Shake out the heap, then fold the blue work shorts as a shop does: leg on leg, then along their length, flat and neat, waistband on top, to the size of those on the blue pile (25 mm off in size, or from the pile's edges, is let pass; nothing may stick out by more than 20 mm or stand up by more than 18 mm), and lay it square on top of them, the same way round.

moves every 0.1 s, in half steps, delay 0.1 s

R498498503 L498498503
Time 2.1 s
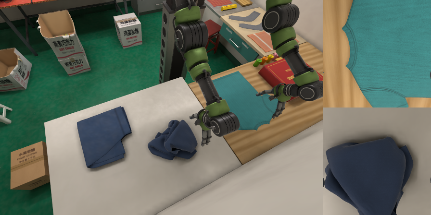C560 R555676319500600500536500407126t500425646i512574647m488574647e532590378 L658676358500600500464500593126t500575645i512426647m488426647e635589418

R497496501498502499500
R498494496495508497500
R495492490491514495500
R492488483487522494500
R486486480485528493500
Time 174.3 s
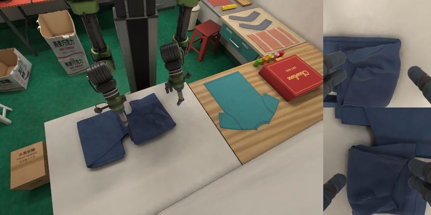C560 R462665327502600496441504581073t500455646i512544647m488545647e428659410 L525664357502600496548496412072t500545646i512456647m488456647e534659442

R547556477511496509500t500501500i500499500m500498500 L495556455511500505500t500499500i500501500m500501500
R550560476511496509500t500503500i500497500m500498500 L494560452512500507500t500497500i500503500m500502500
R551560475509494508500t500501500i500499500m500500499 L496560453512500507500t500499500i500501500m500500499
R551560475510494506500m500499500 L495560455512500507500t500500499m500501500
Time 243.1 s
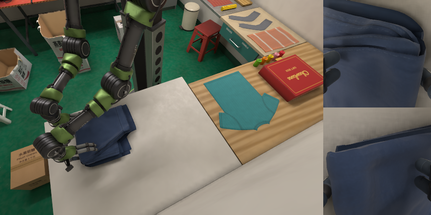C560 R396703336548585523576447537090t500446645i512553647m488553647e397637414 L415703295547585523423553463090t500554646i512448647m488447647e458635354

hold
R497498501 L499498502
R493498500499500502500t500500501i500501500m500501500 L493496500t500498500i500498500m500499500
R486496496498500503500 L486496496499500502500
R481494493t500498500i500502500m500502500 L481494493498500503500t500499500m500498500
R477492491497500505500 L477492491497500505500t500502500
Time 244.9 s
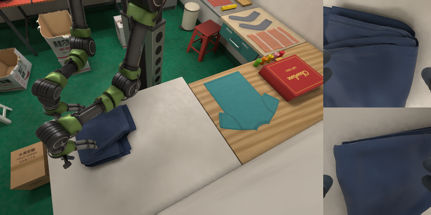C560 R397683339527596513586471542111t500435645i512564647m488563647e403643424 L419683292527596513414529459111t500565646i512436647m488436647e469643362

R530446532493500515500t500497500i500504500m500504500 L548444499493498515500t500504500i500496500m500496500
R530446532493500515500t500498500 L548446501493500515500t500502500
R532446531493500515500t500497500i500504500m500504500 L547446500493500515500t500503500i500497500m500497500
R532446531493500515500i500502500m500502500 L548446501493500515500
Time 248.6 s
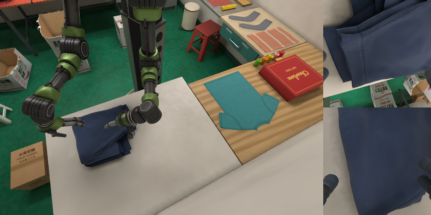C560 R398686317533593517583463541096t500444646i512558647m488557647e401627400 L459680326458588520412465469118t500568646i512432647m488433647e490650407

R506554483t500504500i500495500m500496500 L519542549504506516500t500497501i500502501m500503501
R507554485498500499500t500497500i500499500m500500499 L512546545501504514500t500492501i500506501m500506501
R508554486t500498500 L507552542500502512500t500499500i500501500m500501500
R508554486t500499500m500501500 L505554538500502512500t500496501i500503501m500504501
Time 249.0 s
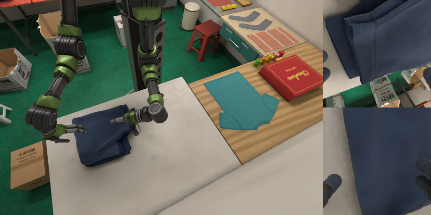C560 R399695313534593517583462541090t500447646i512554647m488553647e401622395 L462687334450583523415457471110t500563647i512436648m488437648e488649412

R512548491t500499500i500499500m500499500 L505554538500502512500t500502499i500498499m500499499
R515540495m500499500 L505554538500502512500t500495501i500503501m500504501
R523526505 L504554535498502511500t500501499i500500499m500499499
R528514512 L504550533498500511500t500498500i500501500m500502500
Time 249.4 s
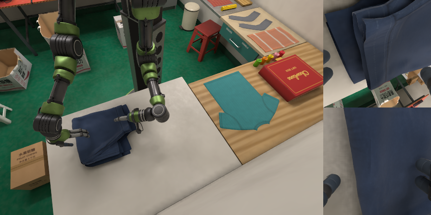C560 R401703311534593517583462541091t500445646i512553647m488553646e402618391 L462696340444580523418451472107t500562647i512436648m488438648e485648415

R530506516 L498538522t500491501i500507501m500507501
R527502517 L494526510t500501500i500499500m500499500
R522502514 L492516502t500504499i500499499m500497499
R517500510 L494510499
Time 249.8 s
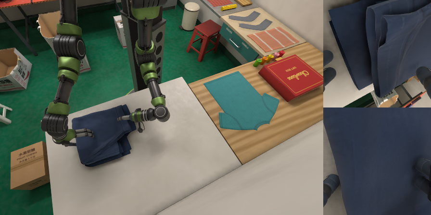C560 R406705313534593516583462541091t500445646i512553647m488553646e404621394 L462703343441577523420447472101t500559647i512439648m488441648e485648416

L496504500
hold
R501498503
hold
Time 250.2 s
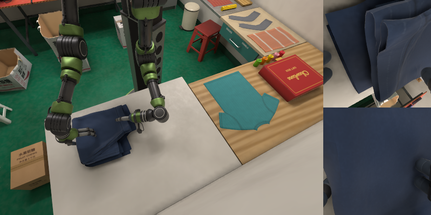C560 R407705314534593517583462541091t500445646i512553647m488553646e405622395 L461704343441578523420448472109t500564646i512437646m488437647e485648416

hold
hold
Li500499499
hold
hold
hold
Li500499500
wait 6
Li500499501
hold
hold
Li500499500
hold
hold
hold
Li500498499
hold
hold
hold
hold
hold
L497500501
L495500501
L491500499
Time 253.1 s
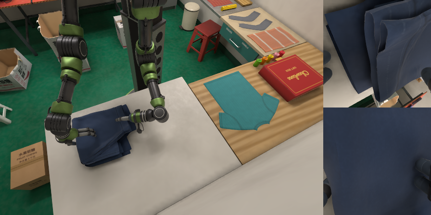C560 R407705314534593517583462541091t500445646i512553647m488553646e405622395 L461704343441578523420448472110t500564646i512437647m488437647e485648416

L488500497
L486500496499502502500
L484500495
L483500494
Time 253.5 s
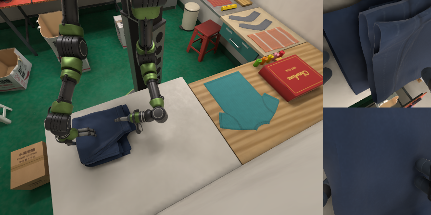C560 R407705314534593517583462541091t500445646i512553647m488553646e405622395 L459704342442578523419448472110t500564646i512436646m488437647e486648415

L483500494i500501500
L481502493
L481502493i500505501
Rm500499500 L479502492i500508502
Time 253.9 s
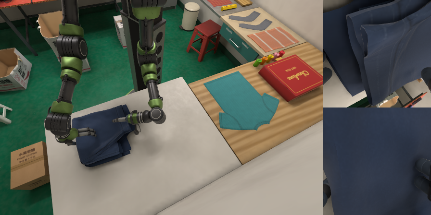C560 R407705314534593516583462541091t500445646i512553647m488553646e405622395 L457703341442578523419448472113t500564646i512430644m488437647e487648415

Rt500505500i500497500m500496500 L481502493i500510503
Rt500509500i500494500m500493500 L481502493i500512504
Rt500512500i500493500m500492500 L483502494i500514505
L484502495i500516505
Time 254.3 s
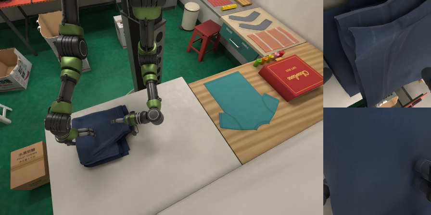C560 R407705314534593516583463541086t500446645i512550647m488549646e404622395 L455703339443579523419449472113t500564646i512429644m488437647e488649414

Ri500496500m500496500 L488502497i500516504
Ri500497500m500497500 L491502499i500515504
Li500514503
Ri500498500
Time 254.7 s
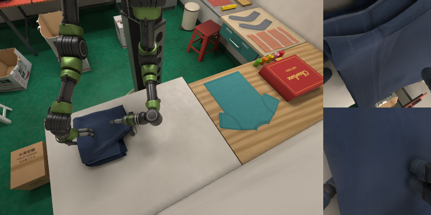C560 R407705314534593517583462541076t500452645i512545647m488544646e404622395 L453704339442578523419449472109t500564646i512437647m488437647e489649414

hold
Rt500503500
hold
Rt500502500 L499498502i500509501
R499496502501500498500i500501500m500502500 L502498504
R496496500502500497500t500498500i500504500m500505500 L509496508i500508501
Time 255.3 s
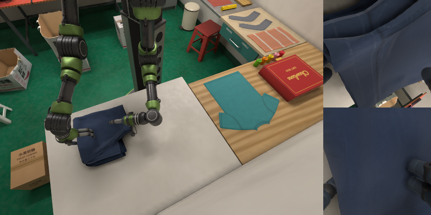C560 R407705314534593517583462541075t500452645i512544647m488543646e404622395 L453704339442578523419448472108t500564646i512439647m488437647e489649414

R493494500504500493500i500505500m500506500 L517494510i500507501
R489494498502500492500t500495500i500506500m500507500 L522494514i500505501
R485494498502502492500t500496500 L527494517i500498500
R480492495i500504500m500504500 L527486514i500493499
